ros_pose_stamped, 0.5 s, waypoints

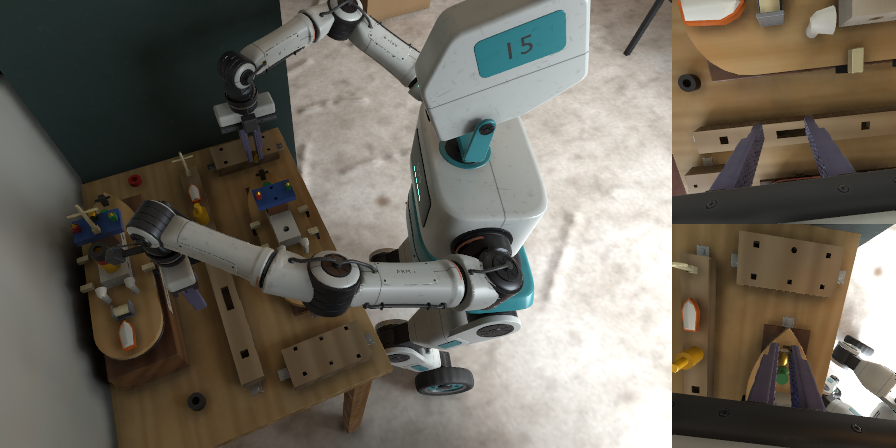R 522 -180 139, 1 -1 -100, -94 -35 0, 15. L 623 190 137, -1 0 -100, 38 -92 0, 56. Base. Camera 346 599 1011, -2 -54 -84, -100 4 0
right_pose: {position: {x: 0.5219, y: -0.1796, z: 0.1391}, orientation: {x: 0.820, y: -0.572, z: 0.004, w: 0.001}}
right_gripper: {position: 0.0148}
left_pose: {position: {x: 0.6234, y: 0.1899, z: 0.1366}, orientation: {x: 0.981, y: 0.195, z: -0.004, w: 0.001}}
left_gripper: {position: 0.0563}
base: {forward: 0.0000, left: 0.0000, turn_left: 0.000}

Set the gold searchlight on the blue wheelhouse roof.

right_pose: {position: {x: 0.4836, y: -0.0893, z: 0.1931}, orientation: {x: 0.820, y: -0.572, z: 0.001, w: 0.000}}
right_gripper: {position: 0.0000}
left_pose: {position: {x: 0.6235, y: 0.1898, z: 0.1369}, orientation: {x: 0.981, y: 0.195, z: -0.004, w: 0.002}}
base: {forward: -0.0001, left: 0.0000, turn_left: 0.000}
